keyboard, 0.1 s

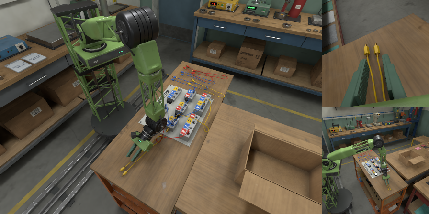R -168 838 411, -58 54 -61, -72 0 69, 26. Base. Camera 883, 0 73 68, 100 0 0

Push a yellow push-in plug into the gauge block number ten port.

> a9 f2 s7 x3
